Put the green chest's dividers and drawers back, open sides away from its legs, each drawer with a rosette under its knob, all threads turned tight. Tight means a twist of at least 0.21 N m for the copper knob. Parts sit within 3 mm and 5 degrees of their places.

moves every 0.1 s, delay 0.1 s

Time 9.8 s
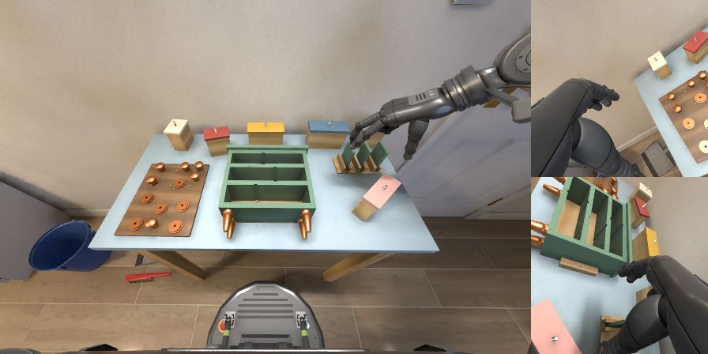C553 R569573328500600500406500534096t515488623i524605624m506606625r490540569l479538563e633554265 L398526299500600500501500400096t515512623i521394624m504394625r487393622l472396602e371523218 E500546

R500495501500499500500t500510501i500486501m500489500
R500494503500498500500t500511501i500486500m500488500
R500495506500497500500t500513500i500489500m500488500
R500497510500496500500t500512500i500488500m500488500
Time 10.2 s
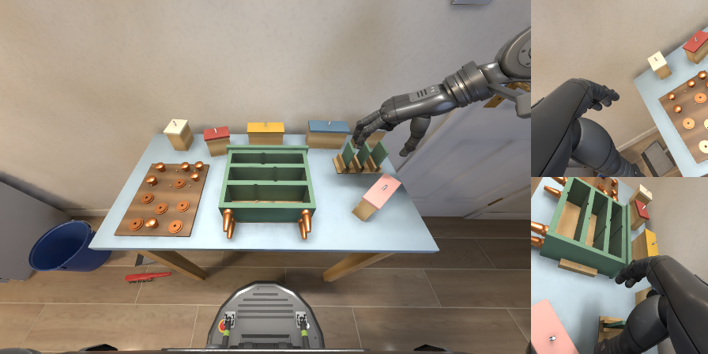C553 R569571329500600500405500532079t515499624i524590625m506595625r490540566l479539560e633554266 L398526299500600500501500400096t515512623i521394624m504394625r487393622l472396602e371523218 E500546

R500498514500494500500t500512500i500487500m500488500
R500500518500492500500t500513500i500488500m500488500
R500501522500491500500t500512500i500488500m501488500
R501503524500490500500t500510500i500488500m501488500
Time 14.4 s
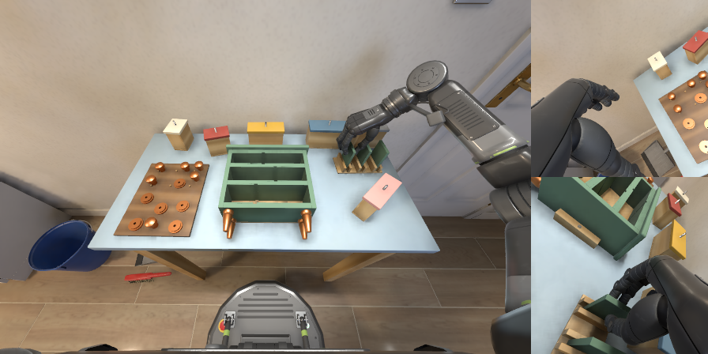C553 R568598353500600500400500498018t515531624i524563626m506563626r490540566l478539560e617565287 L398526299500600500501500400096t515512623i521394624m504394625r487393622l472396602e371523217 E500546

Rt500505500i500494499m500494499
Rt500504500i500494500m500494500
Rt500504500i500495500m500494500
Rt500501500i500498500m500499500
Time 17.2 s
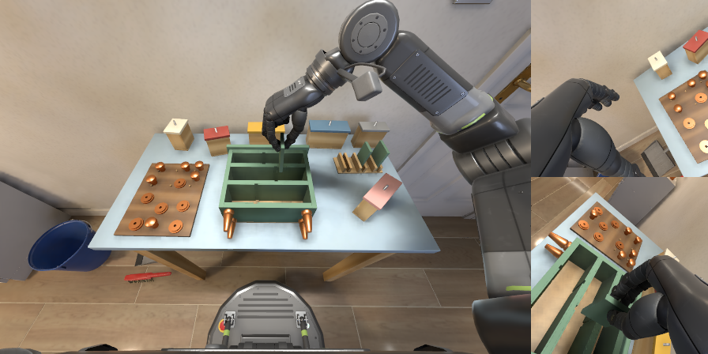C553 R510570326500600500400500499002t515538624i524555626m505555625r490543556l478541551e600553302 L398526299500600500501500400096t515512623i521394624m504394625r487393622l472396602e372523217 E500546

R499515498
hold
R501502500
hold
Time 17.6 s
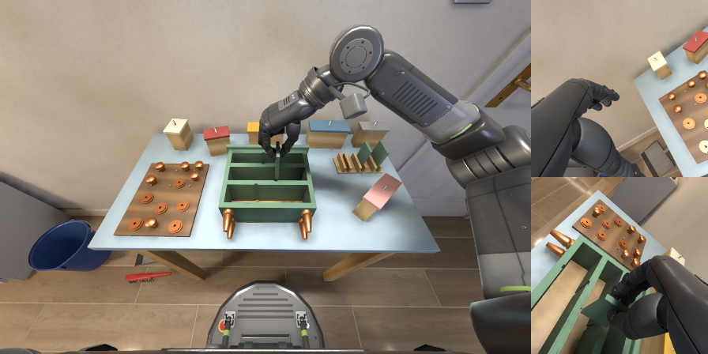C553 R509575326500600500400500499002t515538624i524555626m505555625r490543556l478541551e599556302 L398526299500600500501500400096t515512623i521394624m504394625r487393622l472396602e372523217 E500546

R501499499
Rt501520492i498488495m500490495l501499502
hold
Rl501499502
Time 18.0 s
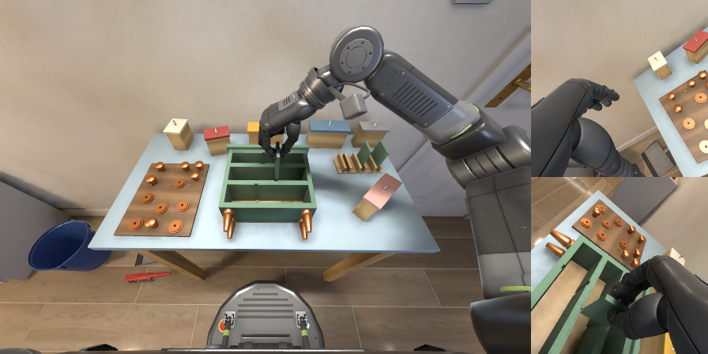C553 R509575326500600500400500499002t515538624i524555625m506555625r490543556l479541552e599556302 L398526299500600500501500400096t515512623i521394624m504394625r487393622l472396602e372523217 E500546

Rl501499501
Rl501498501
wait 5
R501501500500502501500
R501503500500504501500
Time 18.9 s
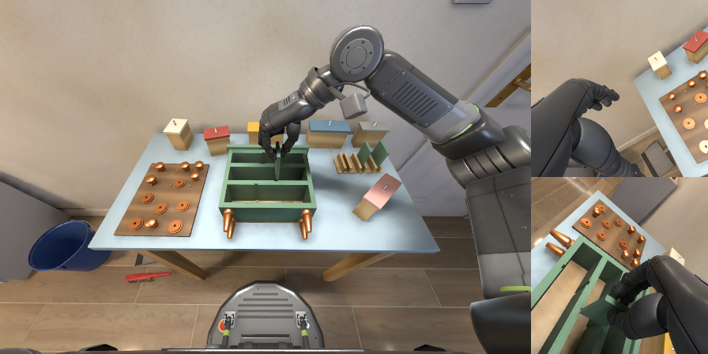C553 R509575326500600500400500499002t515537624i525555625m506555625r490543556l479538553e599556302 L398526299500600500501500400096t515512623i521394624m504394625r487393622l472396602e372523217 E500546

R501504500
R500503499
R500504499
R501505499
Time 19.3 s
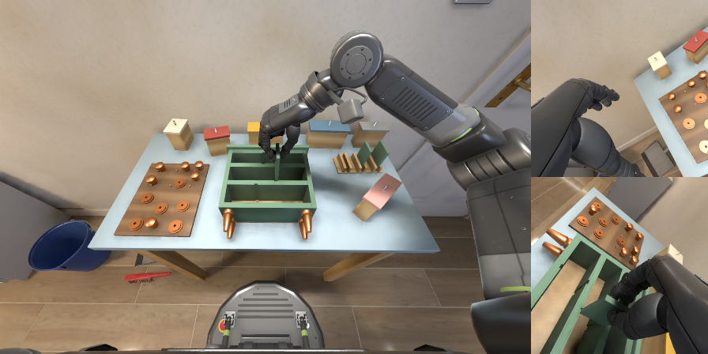C553 R509576326499600500400499503002t515537624i525555625m506555625r490543556l479538553e600557301 L398526299500600500501500400096t515512623i521394624m504394625r487393622l472396602e372523217 E500546

R502504500
hold
hold
hold
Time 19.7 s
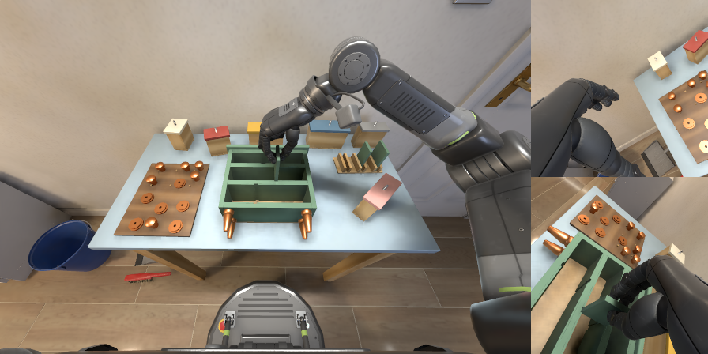C553 R509578326499600500400499502002t515537624i525555625m506555625r490543556l479538553e600558301 L398526299500600500501500400096t515512623i521394624m504394625r487393622l472396602e372523217 E500546

R500509499
R501519499
R501528499e505512495
R501531499
R501530499
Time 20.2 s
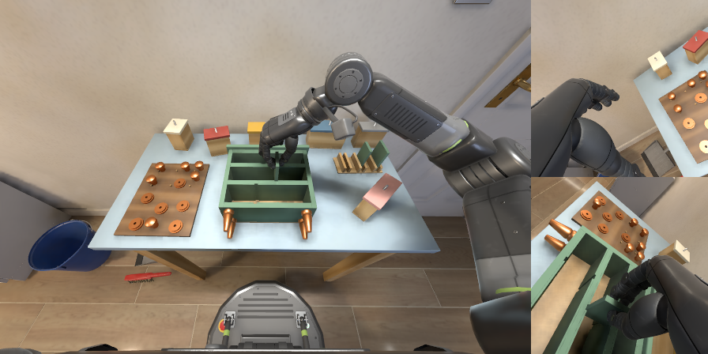C553 R509585326499600500400499503002t515537624i525555625m506555625r490543556l479538553e601561300 L398526299500600500501500400096t515512623i521394624m504394625r487393622l472396602e372523217 E500546

R501528499
R501520500500501500500
R501513500
R501506500
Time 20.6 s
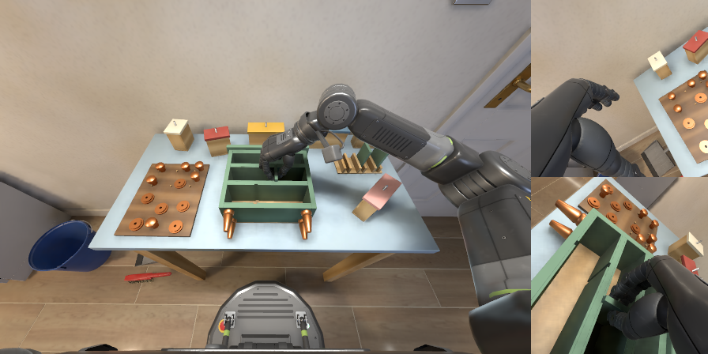C553 R509596326499600499400499503002t515537624i525555625m506555625r490543556l479538553e602567298 L398526299500600500501500400096t515512623i521394624m504394625r487393622l472396602e372523217 E500546

hold
R501500499
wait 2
Rt501510497i499494498m500495498
Rt501500500i500499500m500499500
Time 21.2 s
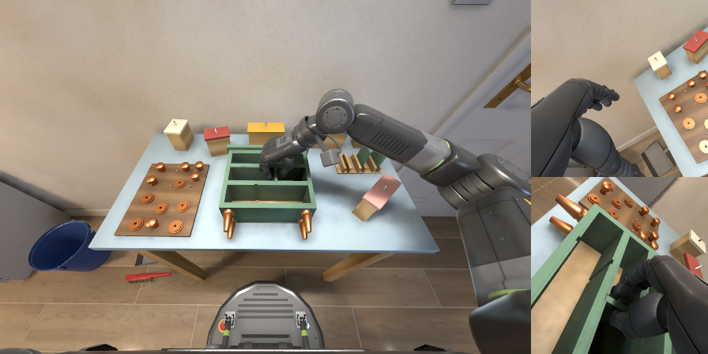C553 R509598326499600500400499503003t515537624i525555625m506555625r490543556l479538553e603568298 L398526299500600500501500400096t515512623i521394624m504394625r487393622l472396602e372523218 E500546

Rt500499500i500501500m500501500
Rt500499500i500502500m500502500
Rt500499500i500502500m500502500
R501498500t500498500i500503500m500503500
R501491500500499501500t500494500i499506500m500506500r500498504l500500502
R501483500t500496500r500499503
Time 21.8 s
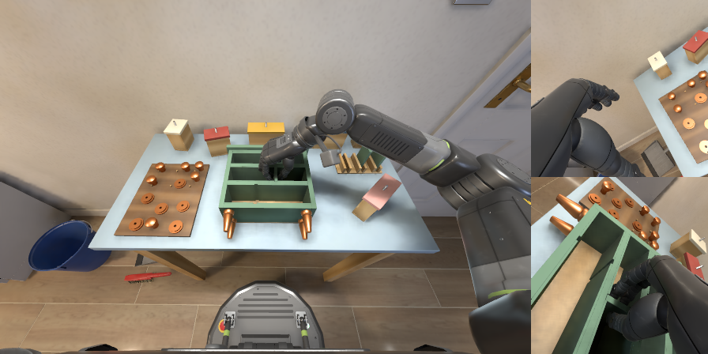C553 R509598326499600499400499503008t515534625i525558626m506558626r490543556l479538553e603568298 L398526299500600500501500400096t515512623i521394624m504394625r487393622l472396602e371523217 E500546

R501473500500500500500i499504500r500498507l500501504
R503467500
R509468502r500500504l500501503
R518477505r500500502l500500502
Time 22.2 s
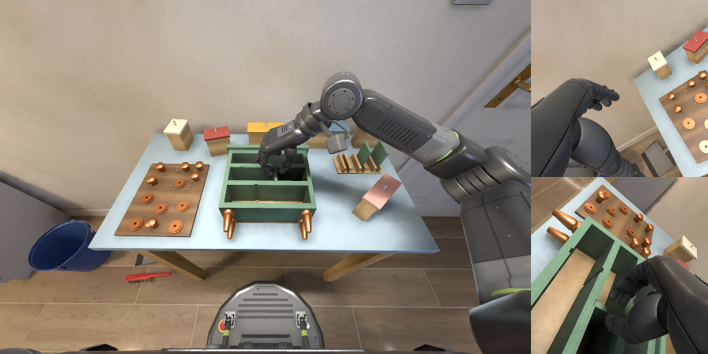C553 R509588326499600500400499503018t515530625i524563625m506564626r490541563l479539557e602564300 L398526299500600500501500400096t515512623i521394624m504394625r487393622l472396602e371523217 E500546

R532484511r500500502e516491491
R543492515500499500500e521494486
R551496518
R552498518500499500500r500500501
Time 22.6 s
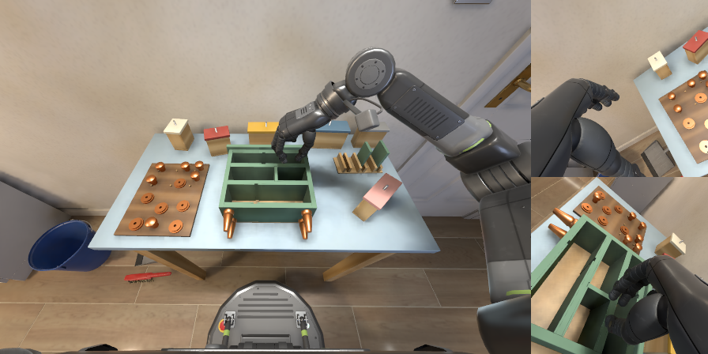C553 R521581330499600499400499502018t515530625i524563625m506564626r490541565l478539559e608560296 L398526299500600500501500400096t515512623i521394624m504394625r487393622l472396602e372523217 E500546

R552500518500499499500
R552500519
R553500519500499499500
R553499518e511494490
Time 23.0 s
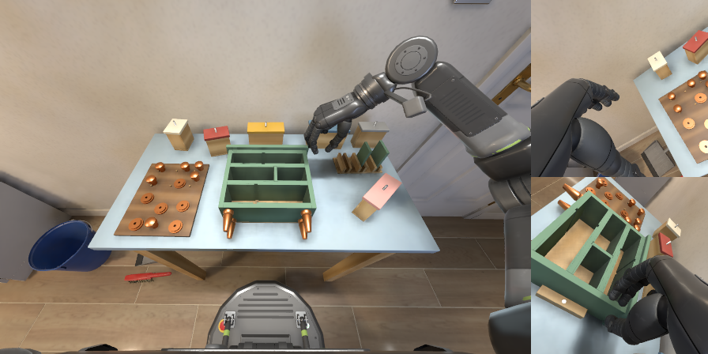C553 R542581338499600499400499501018t515530625i524563625m506564626r490541566l478539559e616560289 L398526299500600500501500400096t515512623i521394624m504394625r487393622l472396602e371523217 E500546

R554499518500499500500
R553499519
R552500519500499499500
R548500517
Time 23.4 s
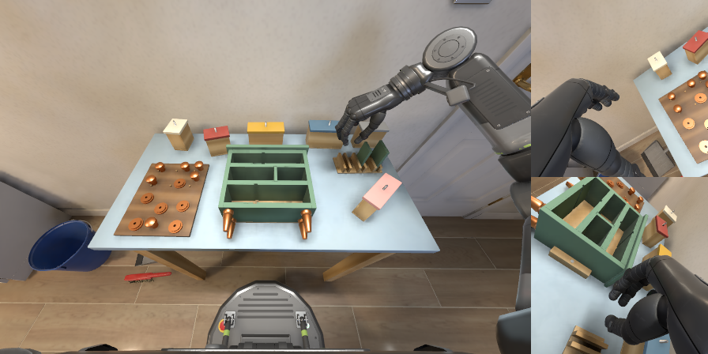C553 R563581346499600499400499500018t515530625i524563625m506564626r490541566l478539559e619559286 L398526299500600500501500400096t515512623i521394624m504394625r487393622l472396602e371523217 E500546

R539504514501499499500
R528509509
R516514505
R507515502
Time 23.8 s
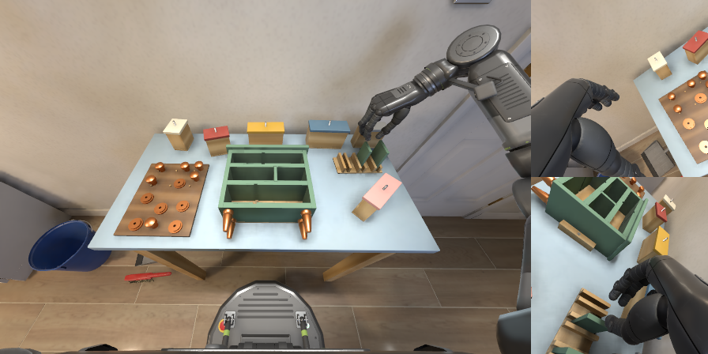C553 R579583352499600500400499499018t515530625i524563625m506564626r490541566l478539559e619558286 L398526299500600500501500400096t515512623i521394624m504394625r487393622l472396602e371523217 E500546

R502511500
hold
hold
hold
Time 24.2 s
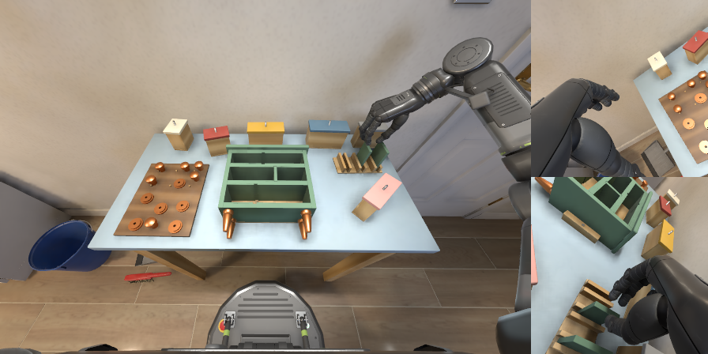C553 R581588353500600500400500499018t515530625i524563625m506564626r490541566l478539559e619560285 L398526299500600500501500400096t515512623i521394624m504394625r487393622l472396602e371523217 E500546

R499504500
R498510500
R498516500e501503499
R499518500
R501517499
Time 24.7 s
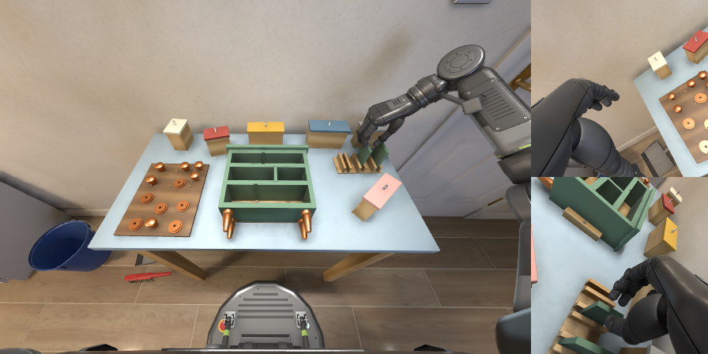C553 R581592353500600500400500499018t515530625i524563625m506564626r490541566l478539559e620561285 L398526299500600500501500400096t515512623i521394624m504394625r487393622l472396602e371523217 E500546

R501514499
R500507500500499500500
hold
hold
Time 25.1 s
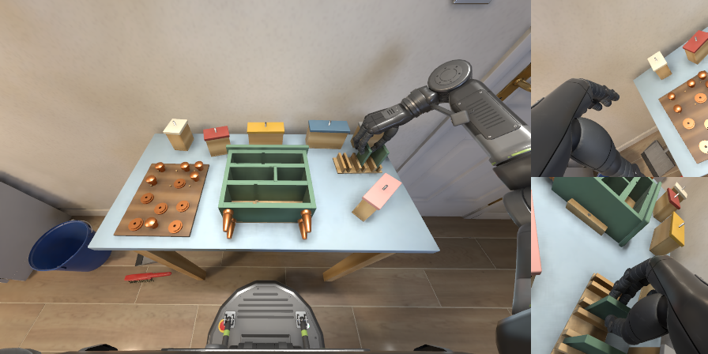C553 R581597353500600500400500498018t515530625i524563625m506564626r490541566l478539559e620563284 L398526299500600500501500400096t515512623i521394624m504394625r487393622l472396602e371523217 E500546

hold
R501499499t500504500i500497500m500496500
Rt500506500i500495500m500494500
Rt500506500i500495500m500494500
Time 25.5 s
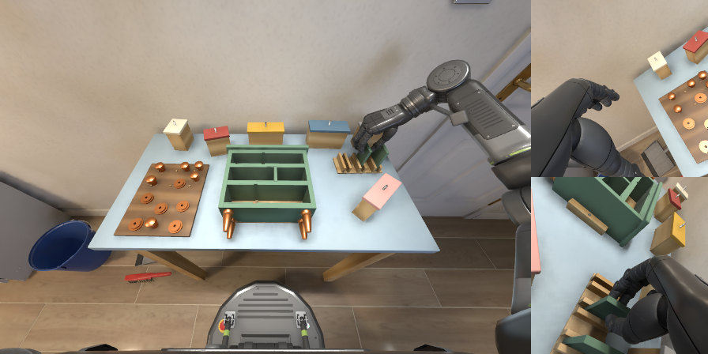C553 R581598353500600500400500498014t515532625i524562626m506562626r490541566l478539559e620563284 L398526299500600500501500400096t515512623i521394624m504394625r487393622l472396602e371523217 E500546

Rt500506500i500494500m500494500
Rt500505500i500494500m500494500
Rt500501500i500494500m500498499
Rt501509497i499496498m500496497r500500499
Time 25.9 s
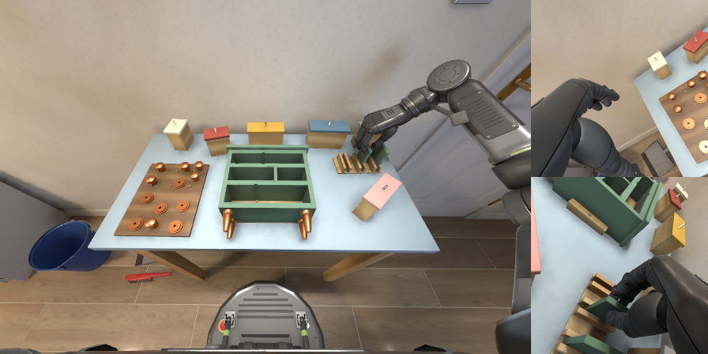C553 R581597353500600500400500498005t515536626i524556626m506556627r490541566l478539559e620563284 L398526299500600500501500400096t515512623i521394624m504394625r487393622l472396602e371523217 E500546

Rt502518493i498494497m499493496r500500497l501501498
R500498499t503525490i497492496m499490495
R500489499t503523491i498490496r500500497l501501497
R500478500i498489495m499488494r500500497
